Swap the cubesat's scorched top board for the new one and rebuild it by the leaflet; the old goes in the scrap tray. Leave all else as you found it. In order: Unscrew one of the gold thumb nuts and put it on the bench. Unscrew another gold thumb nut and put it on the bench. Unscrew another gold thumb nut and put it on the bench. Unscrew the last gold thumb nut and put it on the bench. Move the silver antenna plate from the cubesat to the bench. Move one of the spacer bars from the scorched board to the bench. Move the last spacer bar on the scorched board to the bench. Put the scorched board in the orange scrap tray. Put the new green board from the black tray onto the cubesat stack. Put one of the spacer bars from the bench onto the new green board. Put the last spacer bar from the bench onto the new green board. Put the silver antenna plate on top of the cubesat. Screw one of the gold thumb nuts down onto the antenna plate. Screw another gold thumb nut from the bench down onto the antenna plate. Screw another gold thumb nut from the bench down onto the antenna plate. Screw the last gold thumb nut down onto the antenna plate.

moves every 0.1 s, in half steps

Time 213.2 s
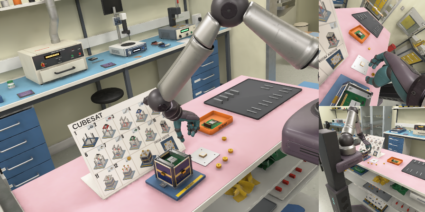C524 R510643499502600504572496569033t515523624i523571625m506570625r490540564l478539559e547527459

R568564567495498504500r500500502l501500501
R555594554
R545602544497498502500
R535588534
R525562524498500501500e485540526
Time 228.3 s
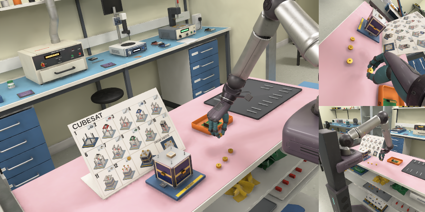C524 R544665531500600500417500445011t516535624i525562625m506560625r490540559l479540553e599539517

R446448431500374500500t500521491i497488496m499489495l500501498e314484419
R447448430499372498500t500522491m499488495r500501498e318496404
R447448430499370498500r500501499l500501498e332506393
R447446430499370498500r500501499e346510381
R447448430499372498500e356518365
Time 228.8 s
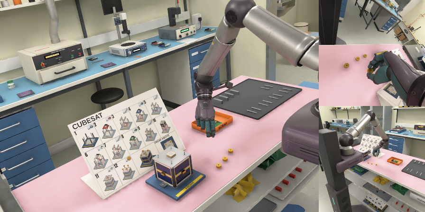C524 R532654517499600500496500400010t516536624i524562625m505560625r490542557l478541551e563537497

R449448428499372498500e366520345
R449450428500372497500i498487495r499501499e381526332
R448450427500370497500e399528316
R446456428502372499500e416536305
R446464425502372499500e436544295
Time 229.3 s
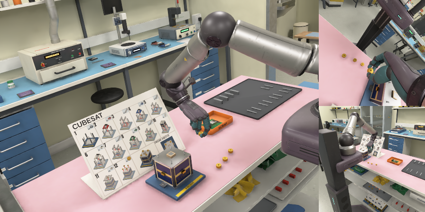C524 R520644502499600500579501439010t516535624i524561625m505560625r489542556l478542551e538541461

R445474424500372500500e456556291
R444484422500372497500e479566288
R443490420502372499500e500576290
R444494422502374499500e522570306
R450498430500388500500t499522491i498488496r500501500e534558339
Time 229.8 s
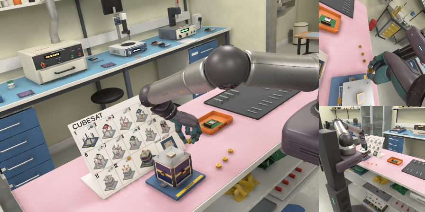C524 R508642485500600500596500528010t516535624i524561625m505560625r489542556l478542551e534554416

R460502443500410500500t499519492i498489496m501490495e536542381
R476510465500444500500t499517494i498490497m501491496e523532430
R490516483500472500500t499515495i498492497m501492497
R499514496
hold
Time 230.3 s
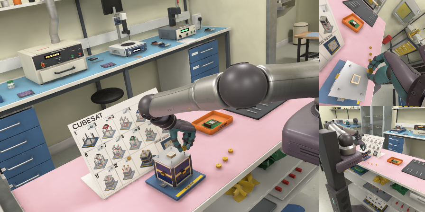C524 R503644479500600500581500558012t514534624i524561625m507561626r490543556l478542551e539560401

hold
hold
hold
Rt502517494
hold
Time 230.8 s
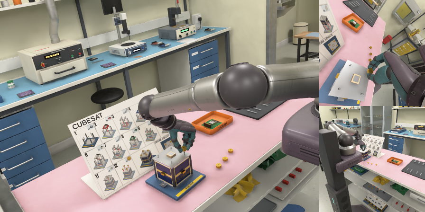C524 R503644479500600500581500558012t514534624i524561625m507561626r490543556l478542551e539560401

R504498502
hold
hold
R506498501
hold
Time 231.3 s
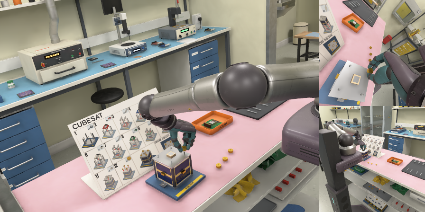C524 R504644479500600500581500558012t514534624i524561625m507561626r490543556l478542551e539560401

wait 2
R502500499
R500504497t503516495m499491496
R500506497
R502508499
R503508500
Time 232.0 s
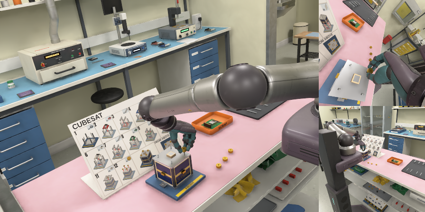C524 R503645479500600500581500558011t516534624i524561625m506560625r490543556l478542551e539561401

R503506500
R503504500
Rt500516494
hold
hold
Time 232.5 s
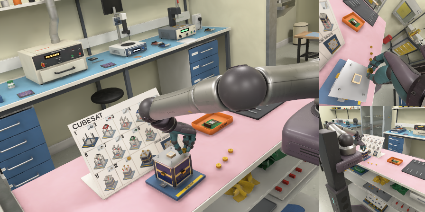C524 R503646479500600500581500558011t516534624i524561625m506560625r490543556l478542551e539562401

R503502500
R502506499
R502508499
R503508498
R504506499500506500500t499516495
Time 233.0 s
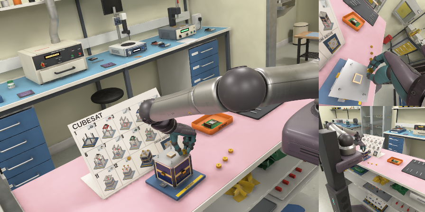C524 R503648479500600500581500558011t516535624i524561625m506560625r490543556l478542551e539562401

R503502500500512500500
R503500500500528500500
R503500500501542502500
R501500502501566502500
R501500502500588500500t500517494i498491497
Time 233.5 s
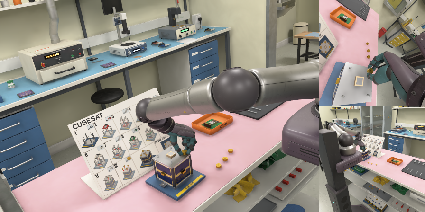C524 R503648479500600501593500537011t515534624i524561625m506560625r490543556l478542551e536564406

R501500502498614501500t501519493i498490497m500490496
R501500502498632501500t501522492i498489496m500489495
R501500502498644501500t501523491i498488496m500488495
R502500503498648501500e484474612
R504500502498648501500i497488496
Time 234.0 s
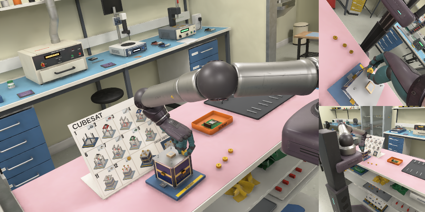C524 R503648479500600501585501447011t515535624i525561625m506560625r490543556l478542551e529564428

R504500502498650501500
R503500500498650501500
R503500500498650501500
R503500500498650501500
R503500500500650503500
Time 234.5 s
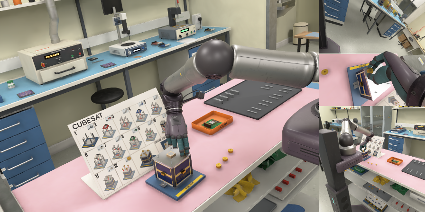C524 R504648480501600500490500401011t515535624i524561625m506560625r490543556l478542551e531553437

R504500499501648502500
R504500499501648502500e527442442
R503500498500648500500
R503500498500648500500e537452410
R503500498501648502500
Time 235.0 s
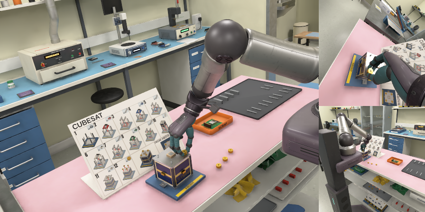C524 R504648479501600499407500464011t515533624i524560625m506559625r490543556l478542551e537541426

R504500499503648500500t503524491m499491496e553460390
R504500499502648499500
R503500498502644499500
R503500498503640500500
R502500499503638500500
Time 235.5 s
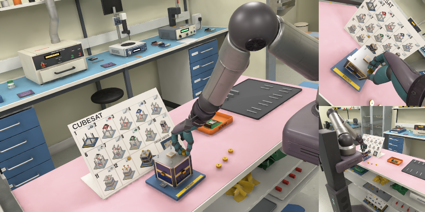C524 R504648479500600499425501566011t515533624i523560625m506558625r490543556l478542551e548530411

R502500499503640500500
R502498499502644499500e490484557
R500500497500646497500
R499500498498648497500t503525490i498490496
R499500498498648497500
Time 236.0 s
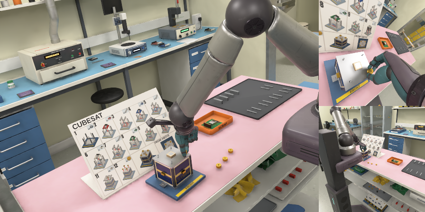C524 R504648479499600501522500598011t515533624i523560625m505559625r490543556l478542551e547528420

R499500498499648498500
R500500500499648498500
R500500500499646498500
R500500500497612500500
R500500500497564500500t502523491i498488496m500490495
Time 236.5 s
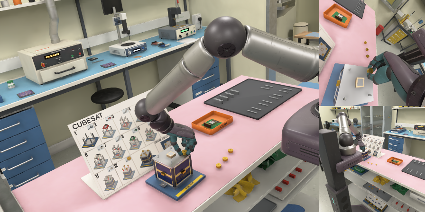C524 R503648479500600501596500529011t515535624i523561625m505559625r490543556l478542551e536541432

hold
hold
hold
R502498499500498500500t501521492i498489496m500491496
R503500500500494500500t500509497i499495498m500496498
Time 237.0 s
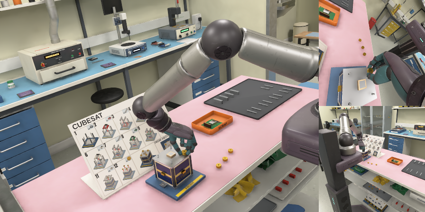C524 R503648479500600500598500519011t515535624i524561625m505559625r490543556l478542551e536542435

R503500500500490500500t500499500i500501500m500501500
R503500500500484500500t500497500i500503500m500502500
R502498499500470500500t500496500i500504500m500504500
R503498500500452500500t499492500i500507500m500507500r500499502l500499501
R503498500501418502500i500507500m501508500r500500504l501498505e524462459
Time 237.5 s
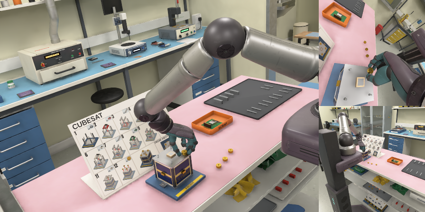C524 R503648479500600500592500539023t515528624i524568625m505565625r490543557l478541551e537541432

R504498499501386502500t500496500i500502500r500499504l500499504
R504498499500364500500m501501500r501497504l501499506
R506496498500354500500r500497504
R504496499500352500500r500499504l501499504
R503496498501352502500r500501504l500500502
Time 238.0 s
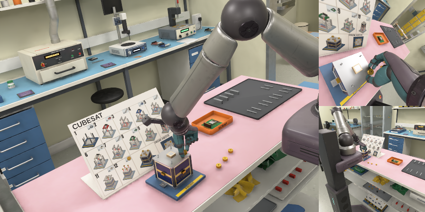C524 R503648479500600500516500599027t515526624i524568625m507568625r490540564l479539558e546528421

R503498498501356502500r500500502
R505498496500360500500r500500502l500500501
R508500494500364500500
R508498497500366500500e481550454
R508498497500364500500e463558488
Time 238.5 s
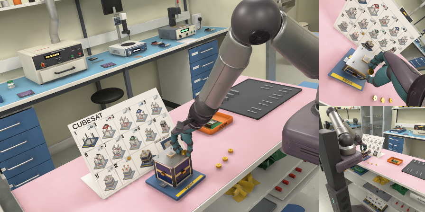C524 R503649479501600500424501565027t515526624i524568625m507568625r490540566l478539560e549529411

R504496502500360503500e450550537
R505496504500354503500
R505498504498352501500i500501501e446542598
R505498504498352501500
R505498504498354501500e456552595
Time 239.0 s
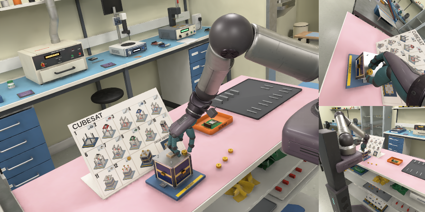C524 R503648479500600501407501464026t515526624i524568626m506566624r490540566l478539560e539538424

R504500502497352500500
R505498504497352500500
R504498505497352500500e472562553
R504498505497354500500
R502498503499354498500
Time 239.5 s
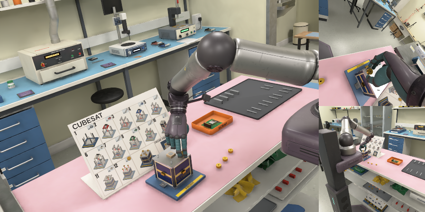C524 R503648479500600500490500401027t515526624i524568626m506568625r490540566l478539560e532550438

R502498503499352498500
R502498503500352500500
R501498502500354500500
R502498499502354499500e495538436
R500498497502354499500
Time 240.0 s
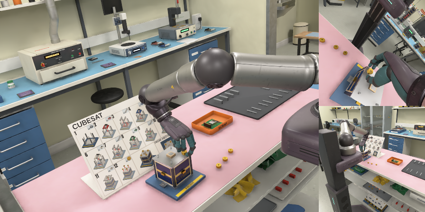C524 R503648479499600500583500445027t515526624i524568626m506568625r490540566l478539560e530559433

R500500497502352499500e512524393
R502498499502352499500
R502498499502352499500e538500371
R503498498502352499500e551504362
R503496500502382499500e548516381
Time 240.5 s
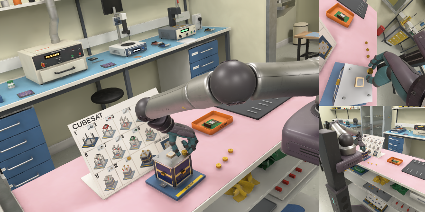C524 R503648479500600499588501548027t515526624i524568626m506568625r490540566l478539560e536561408

R503496500503430500500
R501496502503472500500
hold
hold
hold
Rt500504500i500494499m500496500
